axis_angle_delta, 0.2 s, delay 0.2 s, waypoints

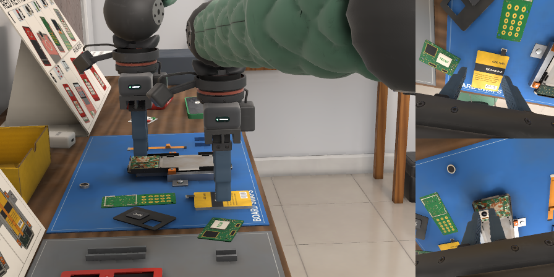R 706 -209 50, 0 0 -100, -17 -99 0, 16. L 609 -63 32, 0 0 -100, -18 -98 0, 64. Camera 798 807 364, -18 -94 -29, -98 20 -2

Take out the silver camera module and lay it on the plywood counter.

right position: -7.6 -5.2 -0.3; rotation: 0.39 0.19 0.90 0.6; gripper: 0.0
left position: 1.2 5.3 1.5; rotation: 0.00 0.00 -1.00 13.5
